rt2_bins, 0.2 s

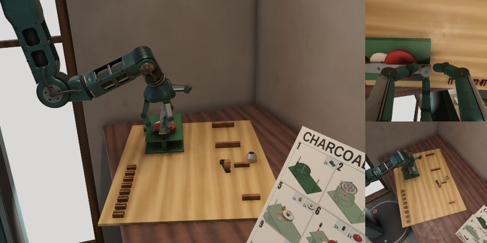R 433 18 102, 0 0 -100, -66 -75 0, 37, tips 0 -27 153, 22 13 152, -23 14 153. Base. Camera 241 -1107 562, 21 91 -37, 97 -25 -5

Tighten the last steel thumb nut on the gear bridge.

0 128 128 128 128 128 200 192 128 128 128 128 128 128 128 128 128 128 128 128
